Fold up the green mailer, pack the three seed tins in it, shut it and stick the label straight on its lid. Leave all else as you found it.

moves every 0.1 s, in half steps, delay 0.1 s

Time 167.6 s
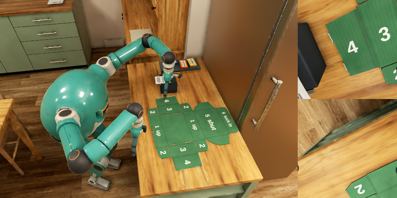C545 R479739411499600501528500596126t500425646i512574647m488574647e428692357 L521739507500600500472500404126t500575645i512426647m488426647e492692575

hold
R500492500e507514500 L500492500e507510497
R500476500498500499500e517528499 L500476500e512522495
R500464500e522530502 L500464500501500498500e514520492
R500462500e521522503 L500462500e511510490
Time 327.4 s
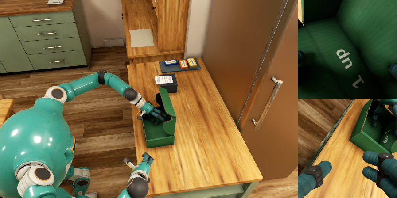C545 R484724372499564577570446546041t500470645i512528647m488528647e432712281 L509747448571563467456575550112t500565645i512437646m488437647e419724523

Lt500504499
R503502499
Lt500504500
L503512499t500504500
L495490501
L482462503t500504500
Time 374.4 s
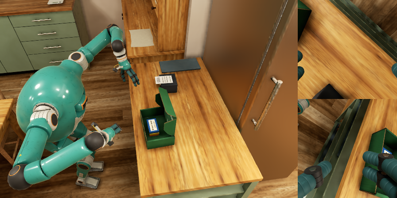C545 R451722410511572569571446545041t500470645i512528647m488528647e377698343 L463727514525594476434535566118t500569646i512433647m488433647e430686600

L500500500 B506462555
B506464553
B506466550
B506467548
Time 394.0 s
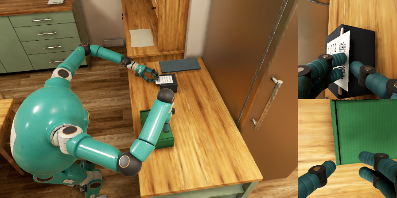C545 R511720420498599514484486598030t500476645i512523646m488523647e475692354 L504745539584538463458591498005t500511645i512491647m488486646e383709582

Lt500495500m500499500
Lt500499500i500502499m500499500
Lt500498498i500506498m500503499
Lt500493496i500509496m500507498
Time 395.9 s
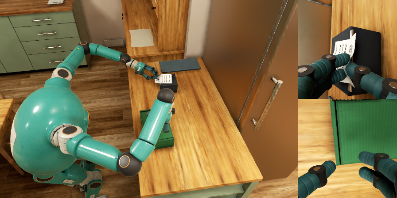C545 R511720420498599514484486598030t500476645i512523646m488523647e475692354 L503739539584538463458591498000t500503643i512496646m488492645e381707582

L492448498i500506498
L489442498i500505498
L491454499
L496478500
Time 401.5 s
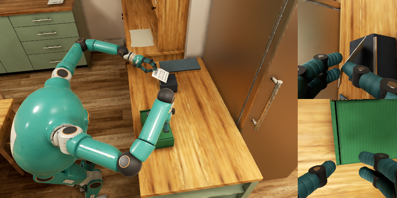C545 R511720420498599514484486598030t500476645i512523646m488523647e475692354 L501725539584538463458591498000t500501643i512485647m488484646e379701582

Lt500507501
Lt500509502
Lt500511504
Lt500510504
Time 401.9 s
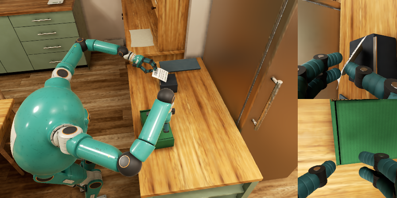C545 R511720420498599514484486598030t500476645i512523646m488523647e475692354 L501725539584538463458591498004t500506643i512485647m488484646e379701582

Lt500504503
Lt500497501
Lt500494500
Lt500492499
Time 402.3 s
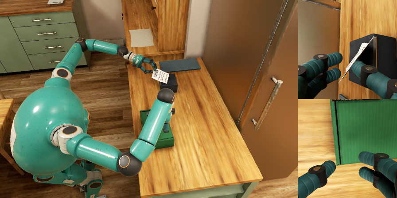C545 R511720420498599514484486598030t500476645i512523646m488523647e475692354 L501725539584538463458591498012t500513647i512485647m488484646e379701582

Lt500490497
Lt500489495
Lt500494496
Lt500502498
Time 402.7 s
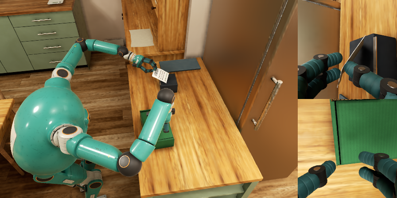C545 R511720420498599514484486598030t500476645i512523646m488523647e475692354 L501725539584538463458591498001t500502644i512485647m488484646e379701582

Lt500505500
Lt500507501
Lt500510503
Lt500511504
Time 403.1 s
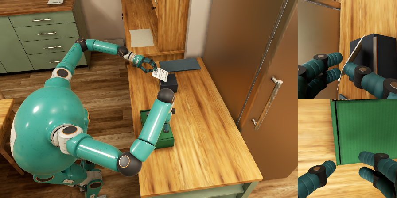C545 R511720420498599514484486598030t500476645i512523646m488523647e475692354 L501725539584538463458591498003t500505642i512485647m488484646e379701582

Lt500508504
Lt500501502
Lt500495501
Lt500493500
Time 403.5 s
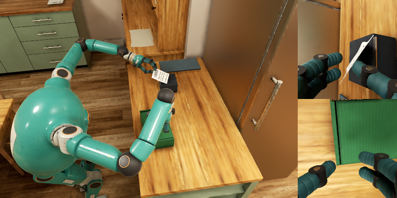C545 R511720420498599514484486598030t500476645i512523646m488523647e475692354 L501725539584538463458591498013t500515647i512485647m488484646e379701582

Lt500491498
Lt500489495
Lt500492496
Lt500498497
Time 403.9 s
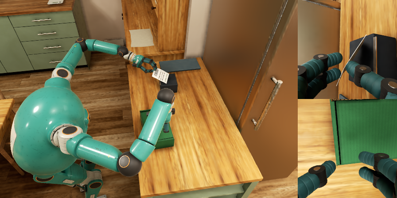C545 R511720420498599514484486598030t500476645i512523646m488523647e475692354 L501725539584538463458591498003t500505645i512485647m488484646e379701582

Lt500505499
hold
Lt500508501
Lt500509503
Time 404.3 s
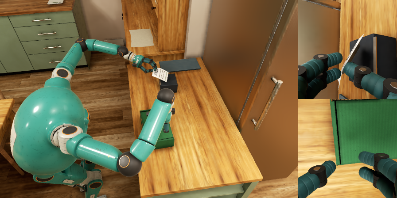C545 R511720420498599514484486598030t500476645i512523646m488523647e475692354 L501725539584538463458591498003t500505642i512485647m488484646e379701582

Lt500507504
Lt500501502
Lt500496501
Lt500495501
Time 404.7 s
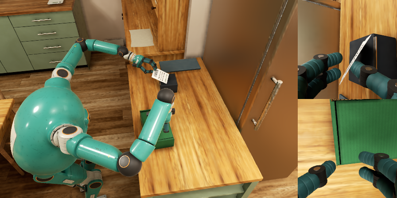C545 R511720420498599514484486598030t500476645i512523646m488523647e475692354 L501725539584538463458591498011t500513646i512485647m488484646e379701582

Lt500495500
Lt500493499
Lt500493497
Lt500496497
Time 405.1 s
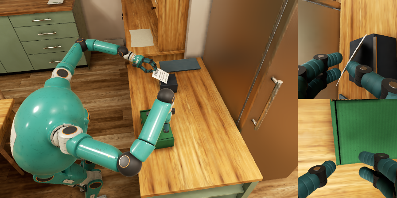C545 R511720420498599514484486598030t500476645i512523646m488523647e475692354 L501725539584538463458591498004t500506646i512485647m488484646e379701582

Lt500503499
Lt500505499
Lt500505499
Lt500506500
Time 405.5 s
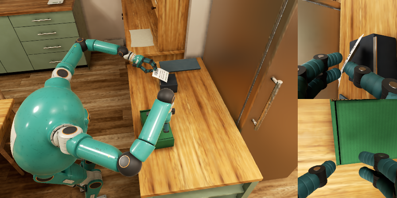C545 R511720420498599514484486598030t500476645i512523646m488523647e475692354 L501725539584538463458591498003t500505643i512485647m488484646e379701582

Lt500506502
Lt500504503
Lt500498502
Lt500496501
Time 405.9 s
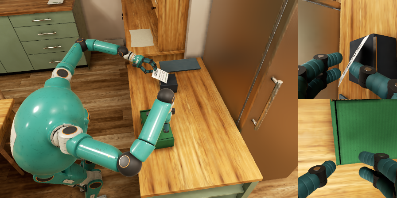C545 R511720420498599514484486598030t500476645i512523646m488523647e475692354 L501725539584538463458591498010t500512645i512485647m488484646e379701582

Lt500495501
Lt500494500
Lt500494498
Lt500495497
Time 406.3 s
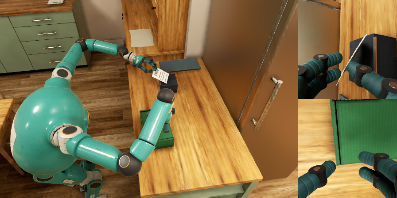C545 R511720420498599514484486598030t500476645i512523646m488523647e475692354 L501725539584538463458591498005t500507646i512485647m488484646e379701582

Lt500502498
Lt500505499
Lt500505499
Lt500507500
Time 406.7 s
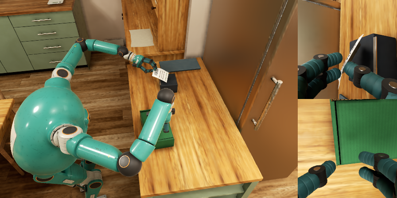C545 R511720420498599514484486598030t500476645i512523646m488523647e475692354 L501725539584538463458591498003t500505643i512485647m488484646e379701582

Lt500506501
Lt500504503
Lt500496502
Lt500496501
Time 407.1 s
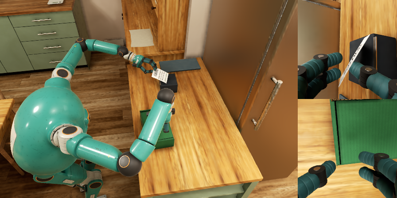C545 R511720420498599514484486598030t500476645i512523646m488523647e475692354 L501725539584538463458591498010t500512644i512485647m488484646e379701582

Lt500496501
Lt500494499
Lt500494499
Lt500495497
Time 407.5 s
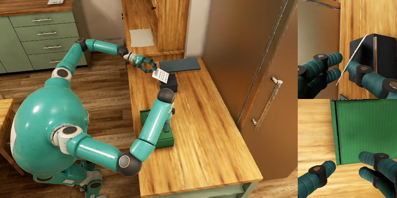C545 R511720420498599514484486598030t500476645i512523646m488523647e475692354 L501725539584538463458591498005t500507646i512485647m488484646e379701582

Lt500499497
Lt500505499
Lt500505499
Lt500508501
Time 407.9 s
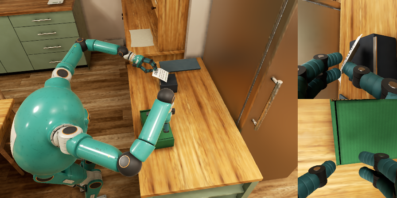C545 R511720420498599514484486598030t500476645i512523646m488523647e475692354 L501725539584538463458591498002t500504643i512485647m488484646e379701582

Lt500507502
Lt500505504
Lt500498502
Lt500496501
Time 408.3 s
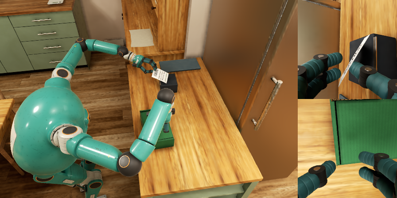C545 R511720420498599514484486598030t500476645i512523646m488523647e475692354 L501725539584538463458591498010t500512645i512485647m488484646e379701582

Lt500494500
Lt500493499
Lt500492497
Lt500494496
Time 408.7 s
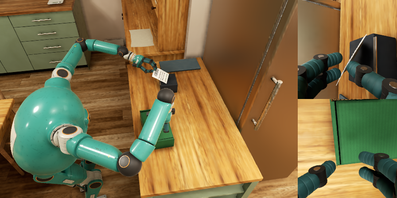C545 R511720420498599514484486598030t500476645i512523646m488523647e475692354 L501725539584538463458591498005t500506646i512485647m488484646e379701582

Lt500501498
R511502509 L495490492t500505499e497486501
R529504522500498500500e515494530 L486474480498498499500t500506500
R543506533e519490542 L482470464497496498500t500508502
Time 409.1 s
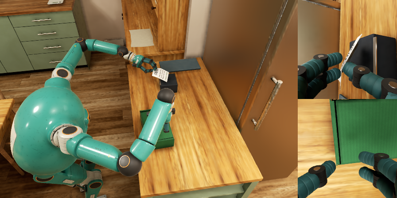C545 R512720421498599514484486598030t500476645i512523646m488523647e475693355 L500725538584538463458591498002t500504643i512485647m488484646e378700582

R546504537e522494548 L484478444494494499500t500508503
R535506528e519498539 L488492426492492498500t500506504e519518500
R518504513 L494498413490490497500t500500502e534552497
L495504411489488496500t500496501
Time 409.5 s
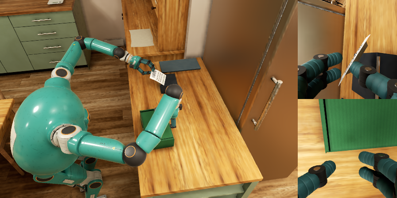C545 R520722428497599514483486598030t500476645i512523646m488523647e479691364 L497720527587536465459591493011t500512645i512485647m488484646e379698582

L496500409488486493500t500494500
L496504405488488493500t500492498
R501500498 L496502405488488493500t500491496
L495502406490488494500t500493496e582560456
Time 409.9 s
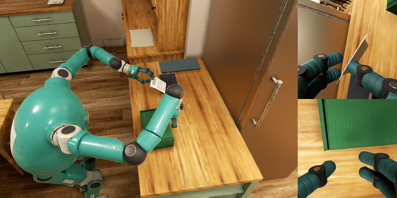C545 R521722428498599514483486598030t500476645i512523646m488523647e480691364 L496720507591529470464591481005t500507646i512485647m488484646e391713579

L495502406489488496500t500499497e584556445
L494502404489488496500t500505499e588554431
L496504405490488494500t500506500e586548421
L496506405490488494500t500509502e583544412
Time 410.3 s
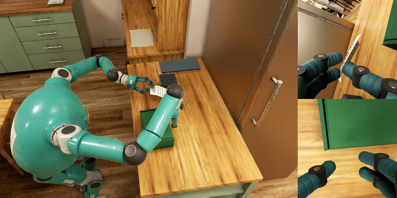C545 R521722428498599514483486598030t500476645i512523646m488523647e480691364 L495720486594523476470591470001t500503642i512485647m488484646e410726567

L496506405489488496500t500510504e576540403
L496504405489488496500t500506504e567534395
L494506404490488494500t500498502e558530390
L494504404490488494500t500496501e550524388
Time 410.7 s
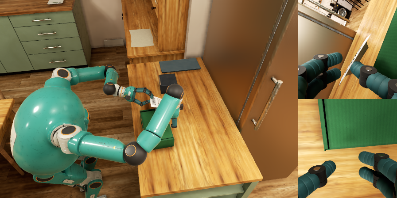C545 R521722428498599514483486598030t500476645i512523646m488523647e480691364 L494721466597518483477589460011t500513646i512485647m488484646e426735546

L497504403489488496500t500494500e542518386
L498504422490490497500t500492498e527510407
L496502460t500491496
L498502492t500493496
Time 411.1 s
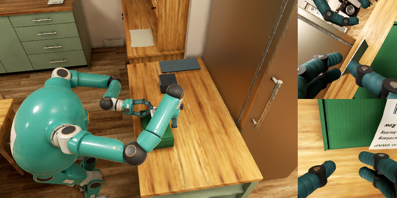C545 R521722428498599514483486598030t500476645i512523646m488523647e480691364 L493722446599513490484586451005t500507646i512485647m488484646e435738523

Lt500499497
Lt500505499
Lt500506500
Lt500509503
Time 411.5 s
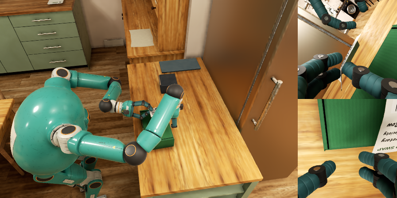C545 R521722428498599514483486598030t500476645i512523646m488523647e480691364 L493722445599513491484586451001t500503642i512485647m488484646e436739522

Lt500510504
Lt500506504
Lt500500502
Lt500496501
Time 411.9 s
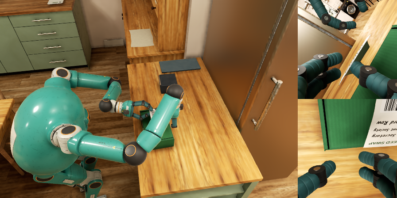C545 R521722428498599514483486598030t500476645i512523646m488523647e480691364 L493722445599513490484586451011t500513646i512485647m488484646e436739522

Lt500494500
Lt500491498
Lt500490495
Lt500493496
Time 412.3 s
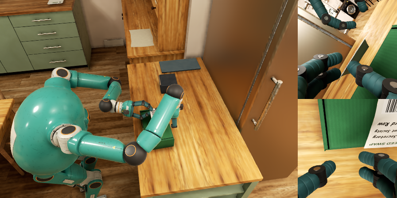C545 R521722428498599514483486598030t500476645i512523646m488523647e480691364 L493722445599513490484586451005t500507646i512485647m488484646e436739522

Lt500500498
Lt500505499
Lt500506500
Lt500508502
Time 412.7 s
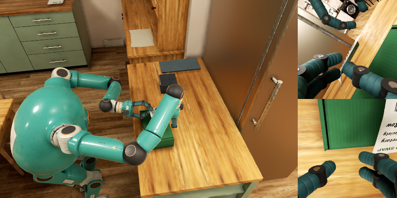C545 R521722428498599514483486598030t500476645i512523646m488523647e480691364 L493722445599513490484586451001t500503642i512485647m488484646e436739522

Lt500509504
hold
Lt500501502
Lt500496501
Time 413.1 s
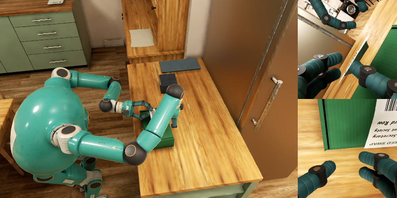C545 R521722428498599514483486598030t500476645i512523646m488523647e480691364 L493722445599513490484586451011t500513646i512485647m488484646e436739522

Lt500495501
Lt500493499
Lt500491497
Lt500492496
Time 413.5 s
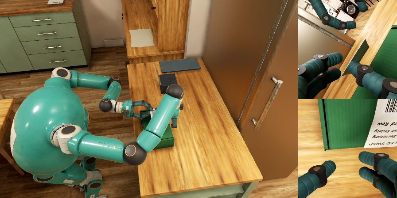C545 R521722428498599514483486598030t500476645i512523646m488523647e480691364 L493722445599513490484586451006t500508647i512485647m488484646e436739522

Lt500498497
Lt500505499
Lt500505499
Lt500507501
